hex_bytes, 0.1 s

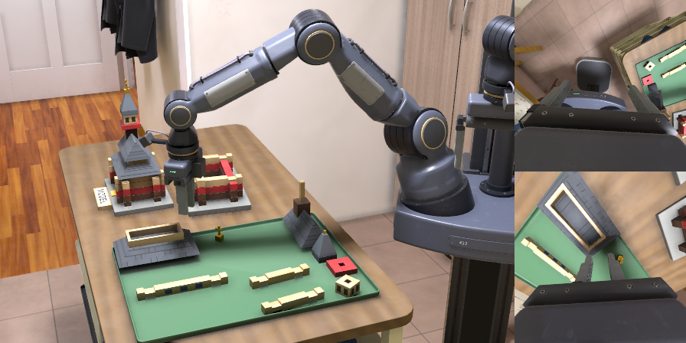R -166 721 1392, 0 100 1, 29 -1 96, 28. L 409 519 1145, 0 100 0, -97 0 25, 110. Base. Camera 838, -1 42 91, 100 1 0

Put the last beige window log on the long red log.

7CD71A82B7F97FE720BE9800800800800800800000800800800
